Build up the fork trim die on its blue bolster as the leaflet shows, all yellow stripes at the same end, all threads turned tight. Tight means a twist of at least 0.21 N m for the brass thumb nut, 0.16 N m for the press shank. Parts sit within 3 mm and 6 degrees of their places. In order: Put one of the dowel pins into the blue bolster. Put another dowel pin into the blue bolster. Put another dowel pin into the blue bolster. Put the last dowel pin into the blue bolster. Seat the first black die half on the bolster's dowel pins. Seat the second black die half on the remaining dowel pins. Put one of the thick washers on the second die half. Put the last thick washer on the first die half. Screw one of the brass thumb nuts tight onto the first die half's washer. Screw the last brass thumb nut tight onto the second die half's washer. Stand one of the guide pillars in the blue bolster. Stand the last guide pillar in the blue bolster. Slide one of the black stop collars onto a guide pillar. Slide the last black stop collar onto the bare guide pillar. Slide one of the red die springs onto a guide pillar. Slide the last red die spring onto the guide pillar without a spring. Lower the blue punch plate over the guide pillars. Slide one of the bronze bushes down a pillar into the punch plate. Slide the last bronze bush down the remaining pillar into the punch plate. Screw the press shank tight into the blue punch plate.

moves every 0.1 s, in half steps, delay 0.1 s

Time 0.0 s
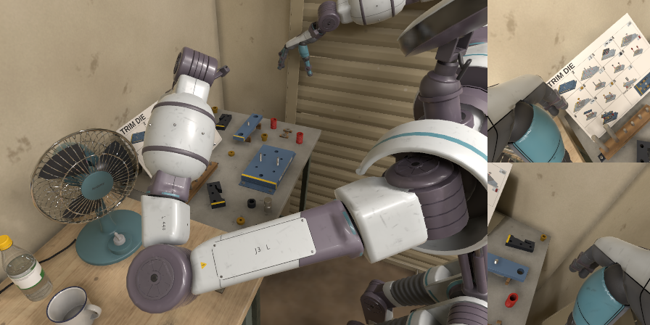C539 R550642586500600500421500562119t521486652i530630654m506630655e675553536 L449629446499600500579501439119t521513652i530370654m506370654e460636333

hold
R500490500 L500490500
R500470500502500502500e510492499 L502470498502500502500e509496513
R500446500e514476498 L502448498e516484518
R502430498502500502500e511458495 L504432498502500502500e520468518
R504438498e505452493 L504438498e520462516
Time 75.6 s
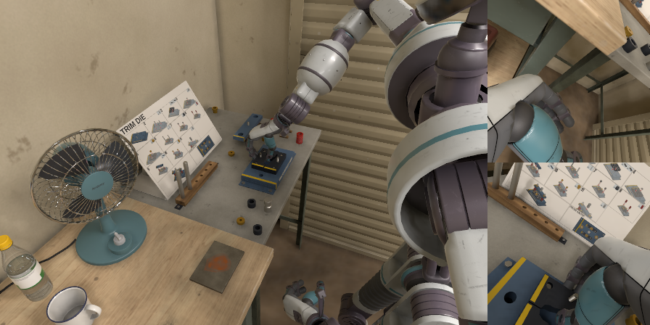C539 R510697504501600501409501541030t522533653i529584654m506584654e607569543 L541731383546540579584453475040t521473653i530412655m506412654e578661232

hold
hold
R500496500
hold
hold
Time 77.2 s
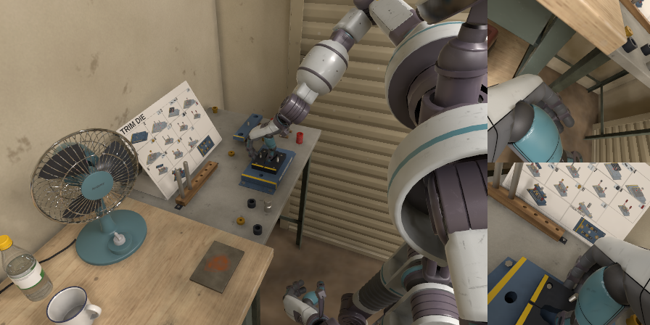C539 R510697504501600501409501541035t522530653i529587655m506586655e607569543 L541731383546540579584453475040t521473653i530412655m506412654e578661232

R500500500i500507500m500506500
Rt500495500i501503500
Ri501499500
hold
R502496500t500497501
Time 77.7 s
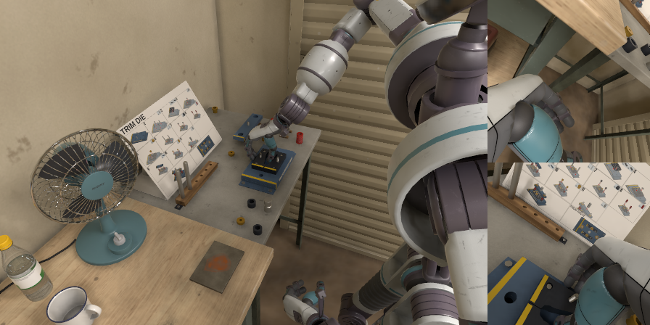C539 R510697504501600501409501541047t521525653i530593655m506593655e607568543 L541731383546540579584453475040t521473653i530412655m506412654e578661232

R502486498
R500472498t500496501
R500456500
R500450500t500498500
R500460500t500501500
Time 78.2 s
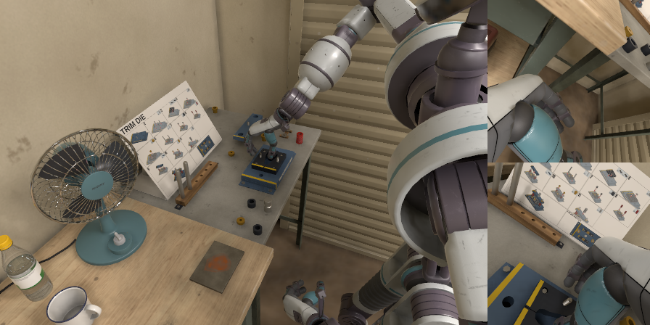C539 R510689504501600501409501541051t521521654i530593655m506593655e613566543 L541731383546540579584453475040t521473653i530412655m506412654e578661232

R500476500
hold
hold
hold
hold
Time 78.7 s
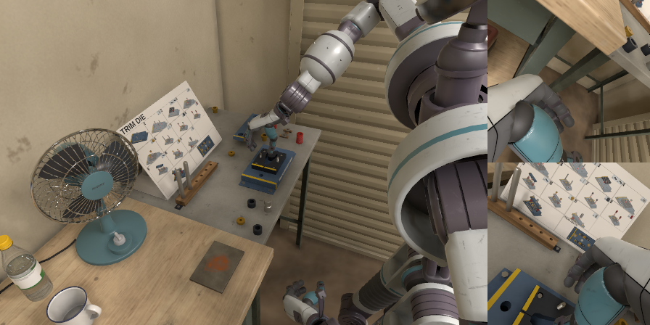C539 R510686504501600501409501541049t521523654i530593655m506593655e615565543 L541731383546540579584453475040t521473653i530412655m506412654e578661232

Ri500501500
Rt500494501i499509502m500490495
Rt500481501i496518502m501473479
Rt500474500i493529499m502463455
Rt501474498i493527496m502476454
Rt500480497m502491464
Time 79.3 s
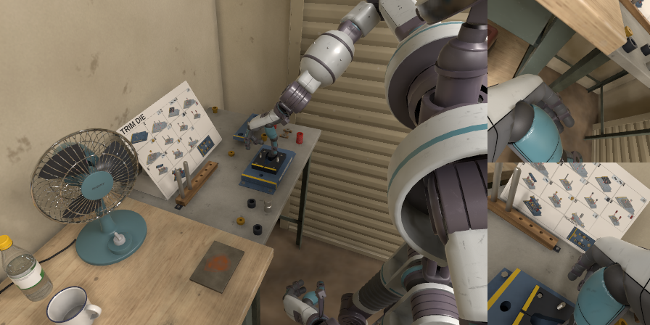C539 R510686504501600501409501541071t522498654i524622655m508556612e615565543 L541731383546540579584453475040t521473653i530412655m506412654e578661232

Rm501499484
Rm500498492
Rm500499496
hold
R500494500t500507502i499491502m500500499
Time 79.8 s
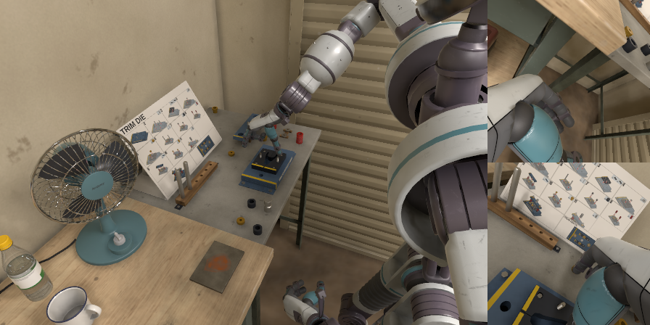C539 R510686504501600501409501541085t521486652i522629653m508554593e615565543 L541731383546540579584453475040t521473653i530412655m506412654e578661232

R500482500t500511502i499487502
R500464500t500513501i500486501e517484496
R500446500t500511500i500488500e527474495
R500432500t500509499i500490500e533466494
R502428500t500509500i500490497e529458489 Le498500500
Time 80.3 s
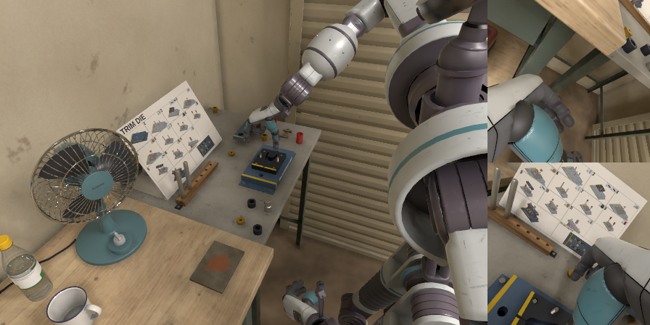C539 R510676504501600500409501541058t521503653i521609654m508554593e621561542 L541731383546540579584453475040t521473653i530412655m506412654e578660232

R502426500t500509499i501489491e522444484
R500428500t500509495i502490486
R502436504t501511488i503491484
R507460511t502511483i502492490
R513480524500498500500t502507486i502491495e518460484
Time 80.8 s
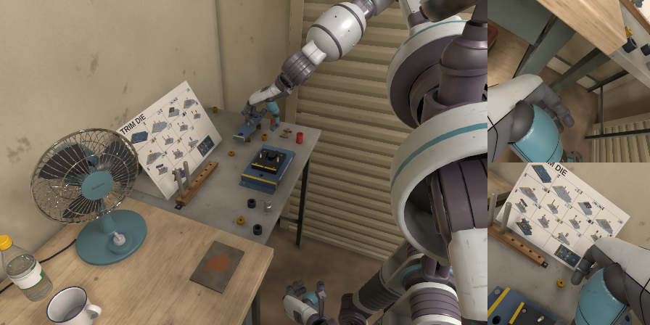C539 R511659505501600500409501541032t523520642i524592636m508554593e626548538 L541731383546540579584453475040t521473653i530412655m506412654e578660232

R521506541t501507491i500497499
R528528552500498500500i500497500
R528534556500496500500
R528540556i500498500
R528542554500498500500t500502500
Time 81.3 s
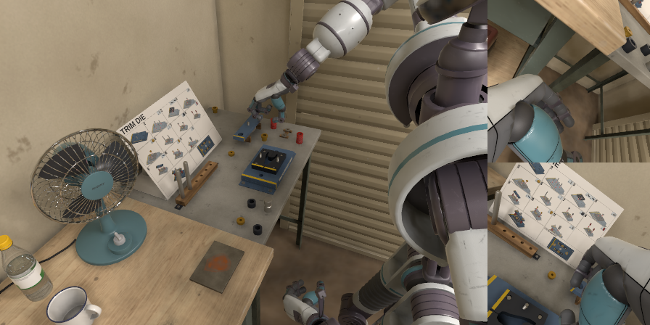C539 R517665518501600500408501538023t524527633i525586635m508554593e632545536 L541731383546540579584453475040t521473653i530412655m506412654e578660232

R528542554t500501500
R528542554500498500500t501504499i501496498m500500498
R528542552500498500500t500502500i500500499m500500501
R528542554502498502500t500502500i500499500m501500500
R528542554502498502500i500502501m500500501
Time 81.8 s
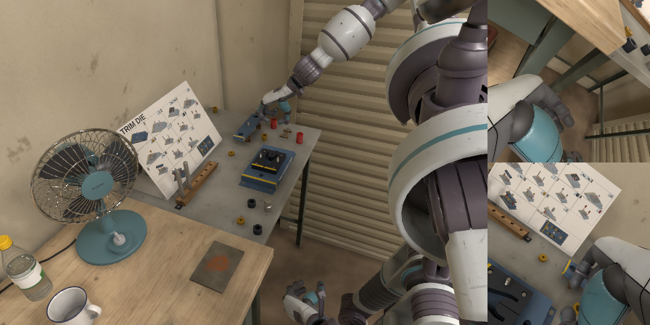C539 R525676531500600501407500537018t524530633i525585634m509554593e636547536 L541731383546540579584453475040t521473653i530412655m506412654e578660232

R528542552500496500500i500501501
R530542552
R528542554500498500500
R528542554
R528542554502498502500
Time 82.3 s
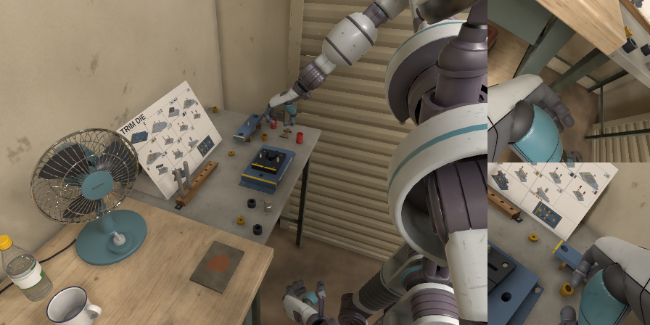C539 R532687545500600500406500534018t524531633i526585635m508554593e638552537 L541731383546540579584453475040t521473653i530412655m506412654e578660232

R528542554
R528540554500498500500
R530538556500498500500
R530538556502496500500
R530536556
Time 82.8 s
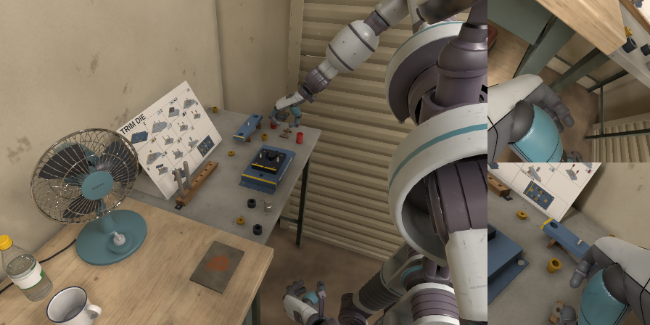C539 R540697559499600501405499532018t524531633i526585635m508554593e640558538 L541731383546540579584453475040t521473653i530412655m506412654e578660232

R530532556500498502500
R526526549500498502500
R520518539
R513510526
hold
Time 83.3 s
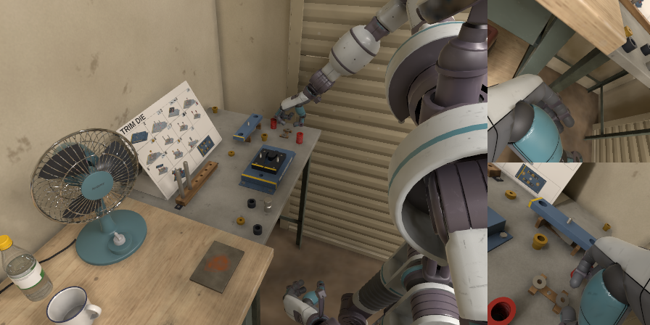C539 R546703570498600501405498530018t524531633i526585635m508554593e640563539 L541731383546540579584453475040t521473653i530412655m506412654e578660232

hold
hold
hold
R495504495i500499500
R491508491t500502500i500497499m500500499
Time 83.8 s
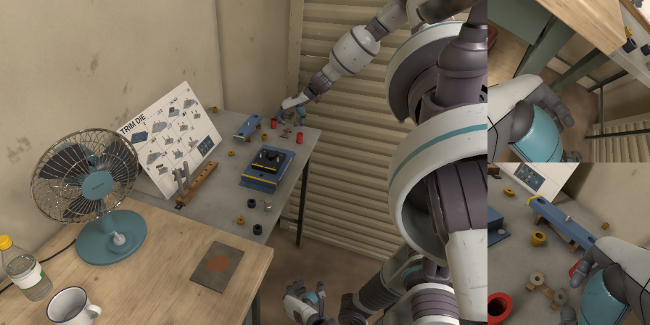C539 R546704570498600501405498530018t524531633i526585635m508554593e640563539 L541731383546540579584453475040t521473653i530412655m506412654e578660232

R491518491t500501500i500499500m500500501
R495524495t500502500i500498500m500500499
R498522498t500501500i500501500m500500501
R498516500
Ri500501500
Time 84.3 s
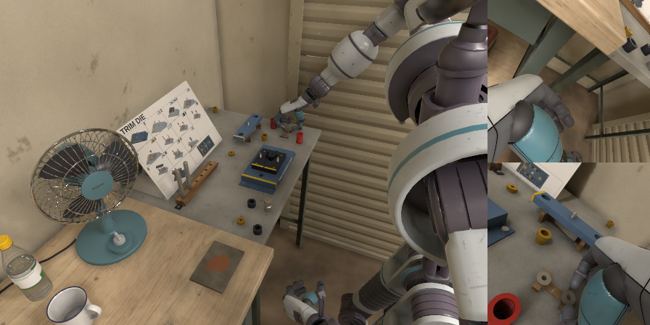C539 R544708569498600501405498530016t524533633i526584635m508554593e640568539 L541731383546540579584453475040t521473653i530412655m506412654e578660232

Rt500499500
hold
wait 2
R500502500
hold
R500504500
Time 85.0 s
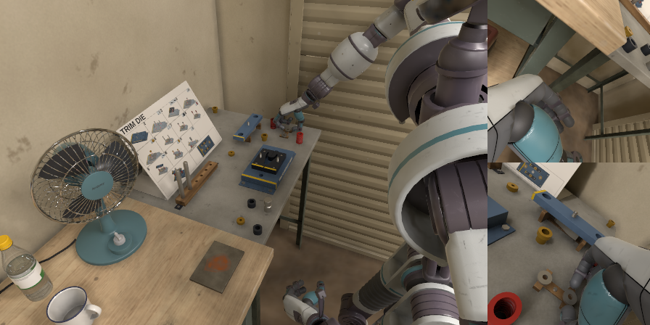C539 R544709569498600501405498530016t524532633i526584635m508554593e640569539 L541731383546540579584453475040t521473653i530412655m506412654e578660232

hold
R500500500
hold
Ri500500501
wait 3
Ri500499500
R502502500t500504500i500496500
Rt500505500i501495500
Ri501495500
Ri501495500
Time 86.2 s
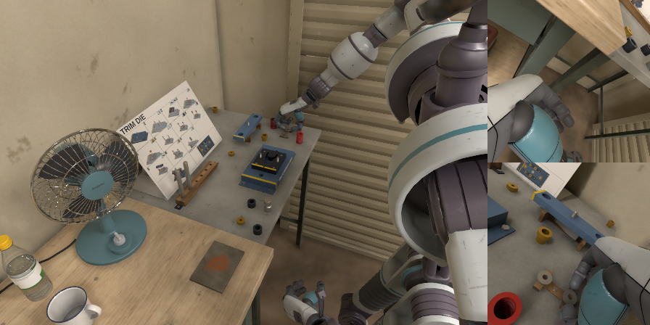C539 R544709569498600501405498530011t524536633i526580635m508554593e640569539 L541731383546540579584453475040t521473653i530412655m506412654e578660232

Ri500495500
Rt500502500i500495500
Rt500503500i500496500
Rt500499500i500499500m500500499
Rt500501499i500498499m500500497
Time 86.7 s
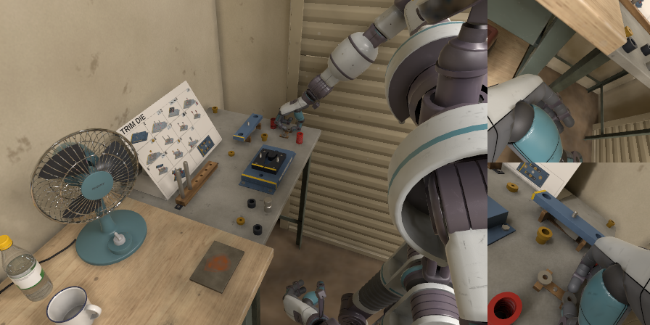C539 R544709569498600501405498530007t524537633i526575636m508554593e640569539 L541731383546540579584453475040t521473653i530412655m506412654e578660232

Rm500499496
R500494500t500504499i501496499m500500496
R498482496m500500496
R488466479502508500500t500504499m500500496
R475458453502516500500t500505499i500495498m500500496
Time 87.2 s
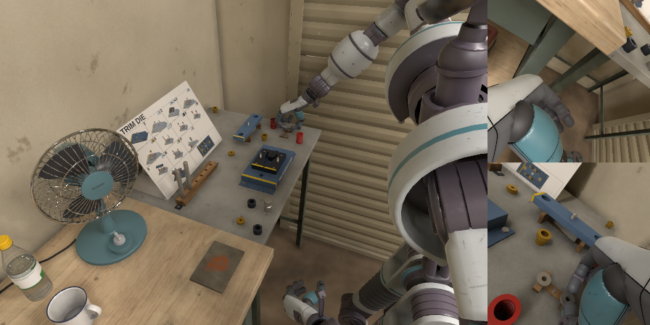C539 R543704566498600501406498534006t524538633i527574636m509554586e641566539 L541731384546540579584453475040t521473653i530412655m506412654e578660232

R464456431500526500500m500500496
R457460417500530500500t501506498i501494497m500500496
R452466410500534500500m500500496
R450472408500534500500
R451478406500534498500m500501498
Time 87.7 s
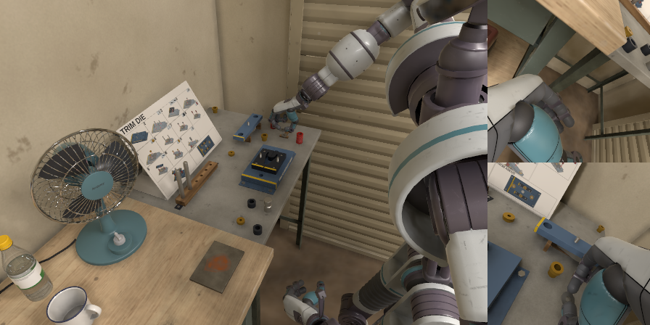C539 R533696547498600502417497556006t524538634i527574636m509554581e644569538 L541731383546540579584453475040t521473653i530412655m506412654e578660232

R451480406500534498500m500501498
R449484405502536500500m500501498
R449486405502536500500
R449492405500534500500
R450494408500534498500
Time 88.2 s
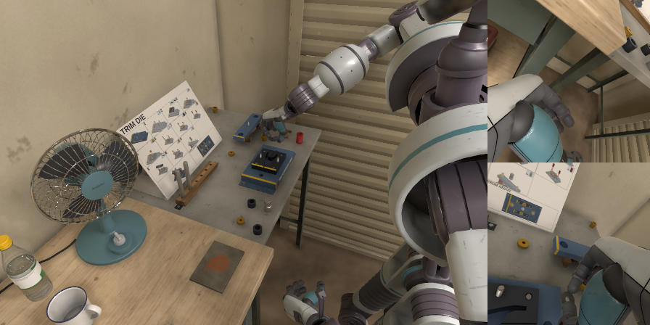C539 R520692522498600502439497579006t524538634i527574636m509555578e636593541 L541731383546540579584453475040t521473653i530412655m506412654e578660232

R455500418500532498500
R462504429502526498500
R470508448502518498500
R480508465502512498500
R490506483500506500500
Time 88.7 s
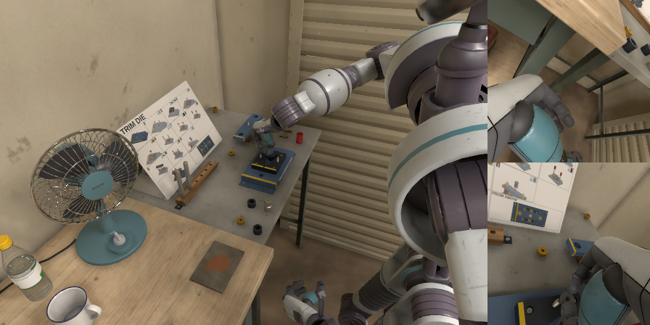C539 R511692506500600503457497590006t525538634i527574636m509555578e622621537 L541731383546540579584453475040t521473653i530412655m506412654e578660232

R496504496500502500500t500505498i501495498
Rt500503499i501497499m500500501
R500500500m500500503
Rm500500504
R498500502
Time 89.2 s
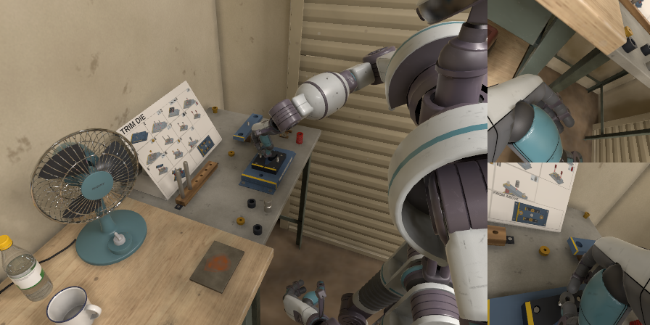C539 R511692505500600503458497591006t524538634i527574636m509555582e621622537 L541731383546540579584453475040t521473653i530412655m506412654e578660232

R497502506498500500500m500499502
R497504506
R500504504498500502500
R500506500
R502504500
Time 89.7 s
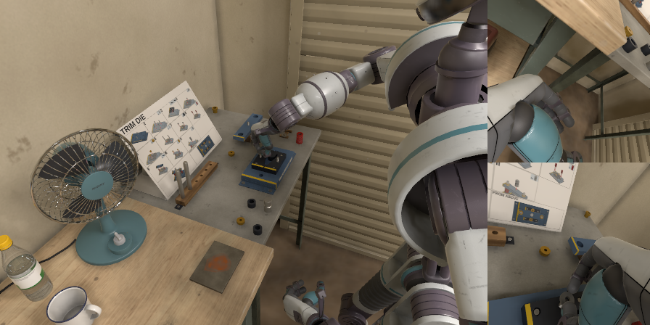C539 R510693506499600502458498591006t524538634i527574636m509554583e622621537 L541731383546540579584453475040t521473653i530412655m506412654e578660232

R500506498
R500506500
R500508500
R500510500
R500512500
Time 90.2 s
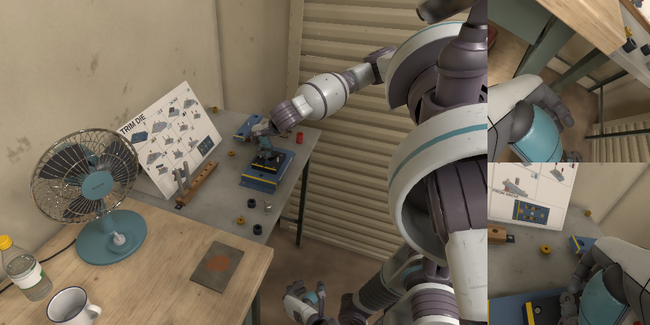C539 R510695506499600502458498591006t524538634i527574636m509554583e622622537 L541731383546540579584453475040t521473653i530412655m506412654e578660232

R500512500
R500512500
R500510500
R500508500
R500506500
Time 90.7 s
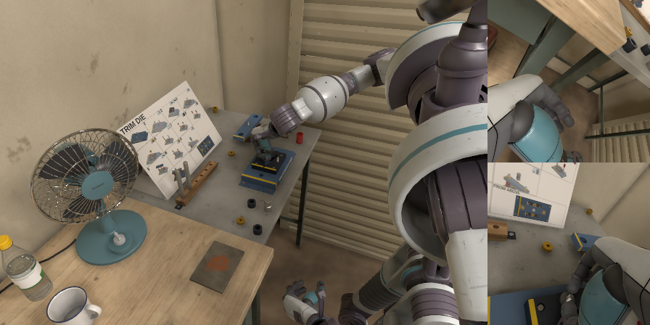C539 R510698506499600502458498591006t524538634i527574636m509554583e622623536 L541731383546540579584453475040t521473653i530412655m506412654e578660232

hold
hold
R500500500500498500500m500500501
R500500500500494500500t500501499i500499499
R500500500500492500500t500499500i500501500m500500499
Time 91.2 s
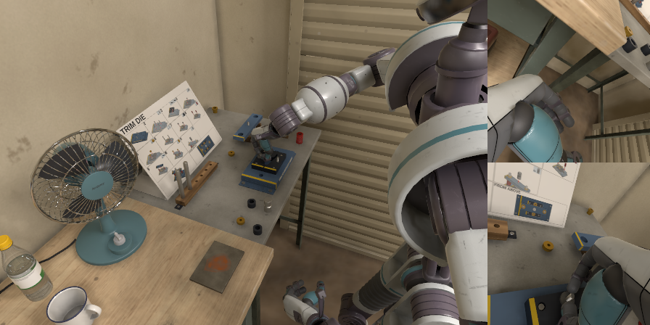C539 R510698506499600502456498590006t524538634i527574636m509554584e622623536 L541731383546540579584453475040t521473653i530412655m506412654e578660232

R500500500500492500500m500500499
R500500500500494500500i500501500
R500500500500494500500t500497500i499505500m500500504
R500500500500492500500t500494500i499508499m500500507
R500498500500492500500t500492500i498510500m500500507
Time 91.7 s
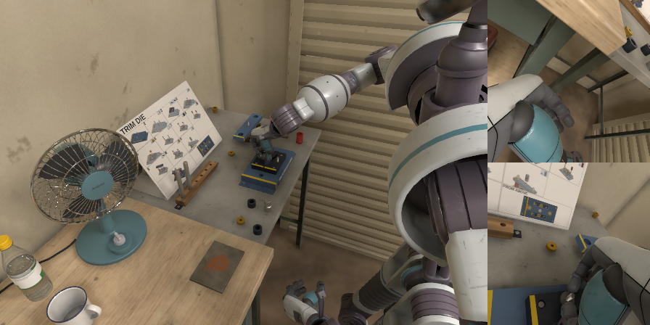C539 R510698506499600502450498587011t524535633i526579635m509554587e624621537 L541731383546540579584453475040t521473653i530412655m506412654e578660232

R500486498t500495500i499507500m500500505
R502472500t500499500m500500503
R502458502500494500500m500500502
R504454504500486500500
R507464513500468500500m500500501
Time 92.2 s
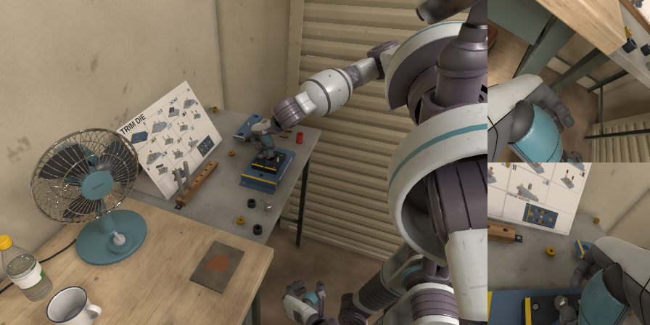C539 R511691506499600502445498583019t524531633i525586635m509554592e626615539 L541731383546540579584453475040t521473653i530412655m506412654e578660232

R514480522500452500500
R517490526498440500500
R519494528498434500500
R519496528498432500500
R517498528498432500500
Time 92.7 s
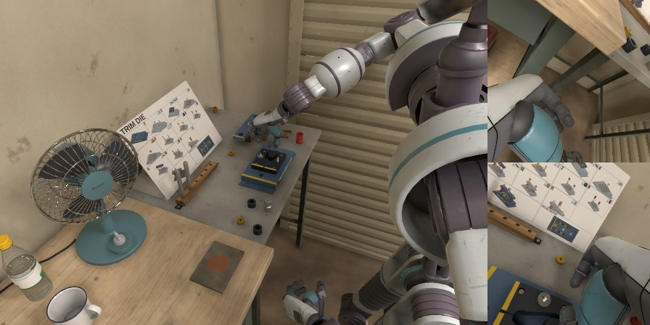C539 R515688513500600502408499540019t524531633i525586635m509554593e638589541 L541731383546540579584453475040t521473653i530412655m506412654e578660232

R515500528496436502500
R515502528496442502500
R513500526498450502500
R510500521498458502500
R508502519498464502500
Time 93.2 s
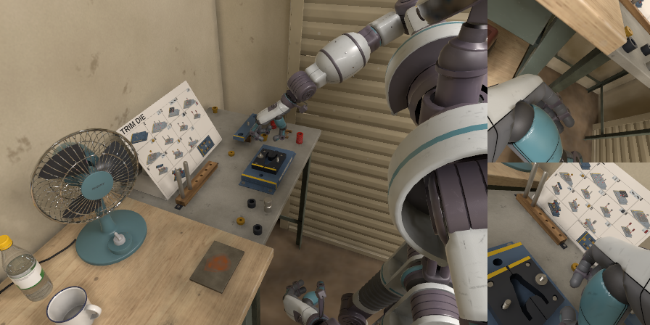C539 R518688519499600500400499494019t524531633i525586635m509554593e641576540 L541731383546540579584453475040t521473653i530412655m506412654e578660232

R506504517498468500500
R508502517498468500500
R508502517500466500500
R508502517500466500500
R506502515498466500500
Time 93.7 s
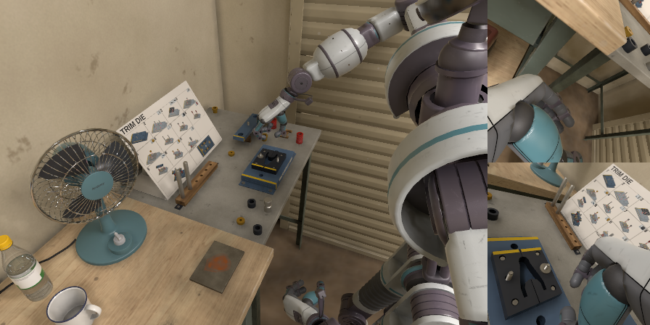C539 R520688523499600500405499468019t524531633i525586635m509554593e641575540 L541731383546540579584453475040t521473653i530412655m506412654e578660232

R508502517498462500500
R512504521500450498500
R513504526500440498500
R513506530500436500500
R515506530498434500500
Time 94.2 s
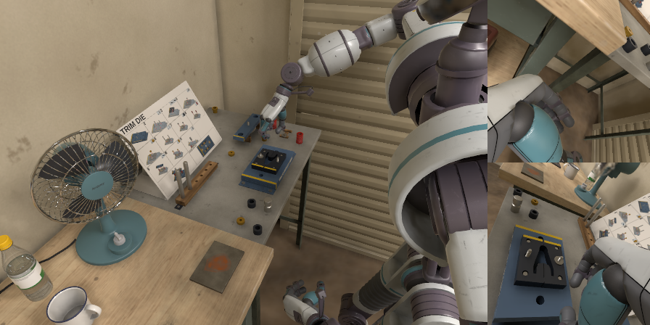C539 R523689528499600499429498430019t524531633i525586635m509554593e639584541 L541731383546540579584453475040t521473653i530412655m506412654e578660232

R515506530500432498500
R515508530500430496500
R514508532500430496500
R516510532500432496500
R514508532502432496500
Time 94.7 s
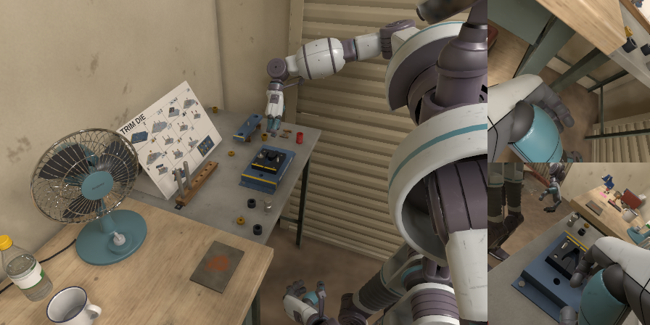C539 R527690536499600497483496402019t524531633i525586635m509554593e630604541 L541731383546540579584453475040t521473653i530412655m506412654e578660232

R515510530502432496500
R515508530502432496500
R515510530504432496500
R515510530504432496500
R515510530504430496500
